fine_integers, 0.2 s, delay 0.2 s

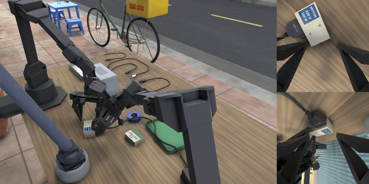R 140 85 63, -38 58 -72, -83 -56 -2, 59. L 144 162 27, -23 -20 -95, -57 82 -3, 66. Camera -115 -482 577, 52 66 -54, 78 -63 -1
14012,8503,6309,-23136,12182,9267,5928,14378,16178,2668,8499,-27244,1723,6593

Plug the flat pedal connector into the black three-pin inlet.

13872,5296,13076,-23093,12227,9288,6581,14786,16775,6298,8570,-27278,1751,6597
